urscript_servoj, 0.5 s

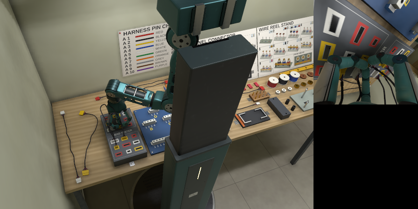R joints -54 -3 102 -14 -90 -124, 216 226 833, -40 1 -92, -92 5 40, 8, tips 0 -4 129, 12 7 137, -16 9 137. Torso joints 775. Base. Camera -611 385 1924, 61 -26 -75, -37 -93 2
servoj([-0.9456, -0.0555, 1.7795, -0.2471, -1.5718, -2.1680])
rq_move(242)
set_thumb([0.000, -0.004, 0.129])
set_index([0.012, 0.007, 0.137])
set_middle([-0.016, 0.009, 0.137])
set_torso([0.775])
set_base([0.000, 0.000, 0.0000])

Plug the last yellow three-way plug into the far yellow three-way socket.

servoj([-1.0928, -0.1174, 1.8450, -0.4527, -1.5204, -2.0323])
rq_move(254)
set_index([-0.005, -0.003, 0.122])
set_middle([0.002, -0.002, 0.122])
set_base([0.000, 0.000, -0.0002])
